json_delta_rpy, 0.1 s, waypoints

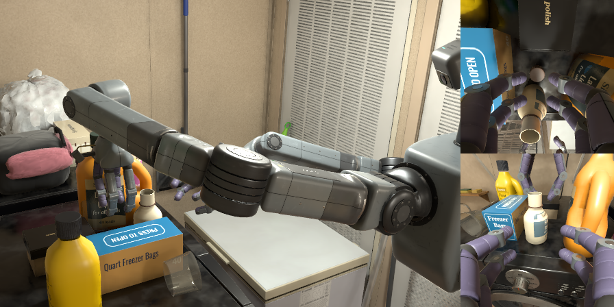R 535 447 1405, -17 95 -26, 99 17 0, 76, tips 22 -48 176, 22 48 176, -22 48 176, -22 -48 176. L 520 654 1440, 0 0 -100, 100 0 0, 35, tips 22 27 176, 22 -27 176, -22 -27 176, -22 27 176. Camera -562 994 2014, 79 -49 -37, -51 -86 3

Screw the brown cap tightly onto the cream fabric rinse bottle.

{"right": {"position": {"x": 0.0, "y": -0.6, "z": 0.2}, "rotation": {"roll": -0.2, "pitch": 0.1, "yaw": -0.1}, "grip": 0.51, "thumb": {"thumb_x": 0.0, "thumb_y": 0.4, "thumb_z": 0.0}, "index": {"index_x": 0.0, "index_y": 0.4, "index_z": 0.0}, "middle": {"middle_x": 0.0, "middle_y": 0.4, "middle_z": 0.0}, "ring": {"ring_x": 0.0, "ring_y": -0.4, "ring_z": 0.0}}, "left": {"position": {"x": 0.1, "y": -0.6, "z": -14.7}, "rotation": {"roll": 0.6, "pitch": -0.3, "yaw": -0.1}, "thumb": {"thumb_x": 0.0, "thumb_y": 0.2, "thumb_z": 0.1}, "index": {"index_x": 0.0, "index_y": -0.4, "index_z": 0.4}, "middle": {"middle_x": 0.0, "middle_y": 0.3, "middle_z": 0.5}, "ring": {"ring_x": 0.0, "ring_y": 0.4, "ring_z": 0.1}}}
